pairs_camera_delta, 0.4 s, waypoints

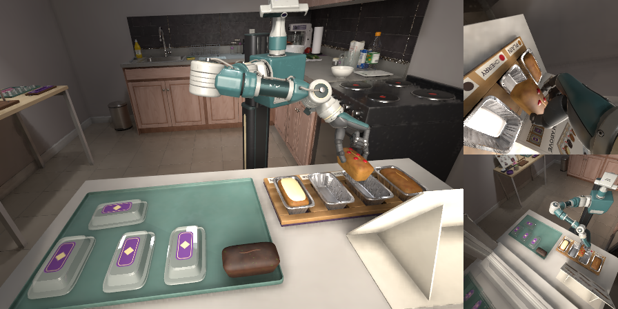R 367 8 714, 10 99 -3, 99 -10 9, 33, tips 16 14 124, 16 79 125, 6 45 63, -10 42 56, -22 42 50. Base. Camera 516, -4 -87 -49

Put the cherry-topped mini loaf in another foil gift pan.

position x=+54 y=+12 z=+8 rotation rx=-0.4 ry=+0.5 rz=+0.2 grip=-15 thumb thumb_x=+0 thumb_y=+8 thumb_z=-1 index index_x=+1 index_y=-8 index_z=-1 middle middle_x=+0 middle_y=+0 middle_z=+0 ring ring_x=-1 ring_y=+0 ring_z=+1 little little_x=+0 little_y=+0 little_z=+0 | base forward=+0 left=+0 turn_left=+0.0
